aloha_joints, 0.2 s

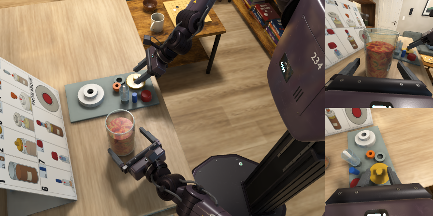R joints 54 82 -97 120 -7 -38 -85, 471 -314 56, 67 0 -74, 0 -100 0, 49. L joints 32 38 -76 91 7 8 -136, 521 -37 66, 54 -82 -20, -83 -55 0, 110. Torso joints 800. Base. Camera 513 390 884, -12 -55 -83, -99 12 6
[0.551, 0.667, -1.319, 1.583, 0.115, 0.136, -2.380, 1.00, 0.945, 1.425, -1.691, 2.092, -0.116, -0.664, -1.477, 0.44, 0.800, 0.000, 0.000, 0.000]

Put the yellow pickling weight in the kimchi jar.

[0.574, 0.582, -1.322, 1.500, 0.103, 0.131, -2.383, 0.69, 0.936, 1.407, -1.694, 2.067, -0.102, -0.657, -1.484, 0.11, 0.800, 0.000, 0.000, 0.000]
